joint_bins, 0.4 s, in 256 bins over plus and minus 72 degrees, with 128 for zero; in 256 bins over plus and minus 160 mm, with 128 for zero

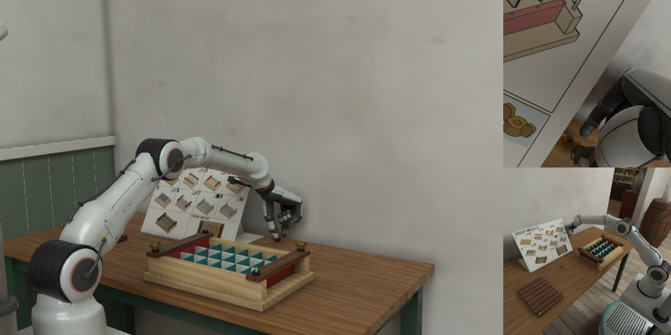R joints -1 50 57 -22 37 8, 919 7 35, 9 -2 -100, 99 -15 9, 5, tips 22 47 176, 22 85 178, 9 62 106, -14 57 93, -30 56 85. Torso joints 400. Base. Camera -618 -958 558, 81 57 -16, 57 -82 -2

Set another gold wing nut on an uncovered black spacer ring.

128 129 129 128 126 129 8 128 130 128 128 128 128 128 128 128 128 128 128 128 128 128 128 128 128 128
